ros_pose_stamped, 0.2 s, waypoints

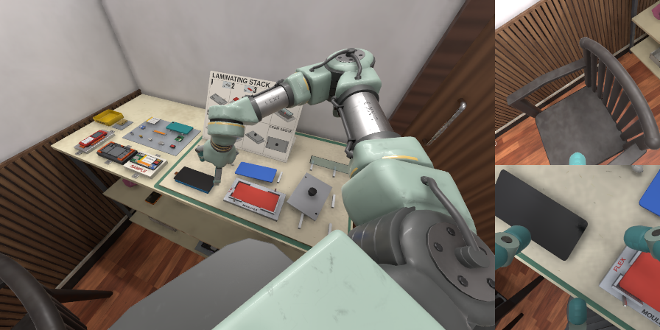R 492 -185 129, 39 4 -92, -78 -53 -35, 85, tips 0 -51 146, 44 25 146, -44 26 147. L 353 489 335, 79 20 -58, 35 -92 16, 142, tips 0 82 147, 71 -41 147, -71 -41 147. Base. Head -33 47. Camera 92 -43 576, 57 -38 -73, -55 -83 0
right_pose: {position: {x: 0.4919, y: -0.1849, z: 0.1285}, orientation: {x: -0.858, y: 0.473, z: -0.163, w: 0.112}}
right_gripper: {position: 0.0852}
right_thumb: {thumb_x: 0.0000, thumb_y: -0.0507, thumb_z: 0.1464}
right_index: {index_x: 0.0437, index_y: 0.0253, index_z: 0.1463}
right_middle: {middle_x: -0.0437, middle_y: 0.0255, middle_z: 0.1465}
left_pose: {position: {x: 0.3532, y: 0.4894, z: 0.3348}, orientation: {x: -0.866, y: -0.198, z: -0.460, w: 0.010}}
left_gripper: {position: 0.1421}
left_thumb: {thumb_x: 0.0000, thumb_y: 0.0820, thumb_z: 0.1466}
left_index: {index_x: 0.0711, index_y: -0.0410, index_z: 0.1465}
left_middle: {middle_x: -0.0711, middle_y: -0.0410, middle_z: 0.1465}
base: {forward: 0.0000, left: 0.0000, turn_left: 0.000}
head: {pan: -0.584, tilt: 0.816}

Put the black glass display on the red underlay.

right_pose: {position: {x: 0.5508, y: -0.1392, z: 0.1131}, orientation: {x: -0.862, y: 0.470, z: -0.125, w: 0.142}}
right_thumb: {thumb_x: 0.0000, thumb_y: -0.0513, thumb_z: 0.1464}
right_index: {index_x: 0.0440, index_y: 0.0254, index_z: 0.1463}
right_middle: {middle_x: -0.0435, middle_y: 0.0257, middle_z: 0.1466}
left_pose: {position: {x: 0.3531, y: 0.4894, z: 0.3348}, orientation: {x: -0.865, y: -0.198, z: -0.460, w: 0.010}}
base: {forward: -0.0001, left: 0.0000, turn_left: 0.000}
